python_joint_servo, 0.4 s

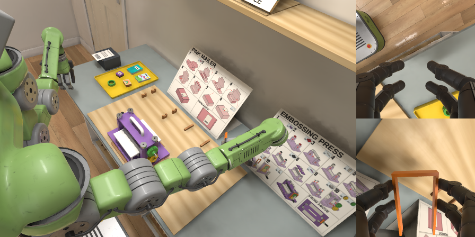R joints 10 67 -5 35 68 -128 -95, 696 -209 102, -2 38 -92, -71 65 29, 61, tips 18 -38 146, 18 39 147, -18 39 146, -18 -38 146. L joints 59 -16 92 38 65 -153 -114, 301 554 115, 0 -1 -100, 50 87 -1, 34, tips 19 25 147, 18 -25 147, -18 -25 147, -18 25 146. Torso joints 654. Base. Camera 120 -441 895, 47 48 -74, 78 -62 9
right.servo_j([0.175, 1.174, -0.083, 0.619, 1.194, -2.235, -1.666])
right.gripper.move(0.061)
right.move_thumb(0.018, -0.038, 0.146)
right.move_index(0.018, 0.039, 0.147)
right.move_middle(-0.018, 0.039, 0.146)
right.move_ring(-0.018, -0.038, 0.146)
left.servo_j([1.023, -0.274, 1.607, 0.666, 1.130, -2.674, -1.989])
left.gripper.move(0.034)
left.move_thumb(0.019, 0.025, 0.147)
left.move_index(0.018, -0.025, 0.147)
left.move_middle(-0.018, -0.025, 0.147)
left.move_ring(-0.018, 0.025, 0.146)
torso.move(0.654)
base.move(0.000, 0.000, 0.000)

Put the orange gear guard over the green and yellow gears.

right.servo_j([0.237, 1.023, 0.050, 0.677, 1.528, -2.411, -1.135])
right.gripper.move(0.045)
right.move_thumb(0.018, -0.025, 0.144)
right.move_index(0.018, 0.018, 0.143)
right.move_middle(-0.018, 0.017, 0.143)
right.move_ring(-0.018, -0.017, 0.142)
left.servo_j([1.023, -0.274, 1.617, 0.658, 1.135, -2.680, -1.984])
torso.move(0.651)
